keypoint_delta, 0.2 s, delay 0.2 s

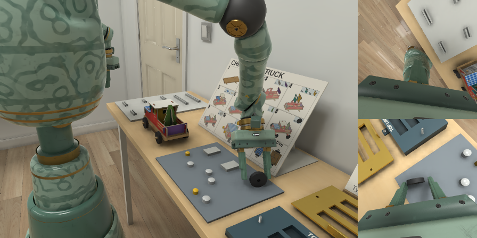R 209 415 593, 3 83 -55, -100 -1 -8, 54. L -310 306 1103, -2 100 1, 94 2 -35, 0. Base. Camera 450, 0 39 92, 100 0 0

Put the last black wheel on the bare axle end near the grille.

R500485473497526552497527552 L500500500504500498495500501 B500500500
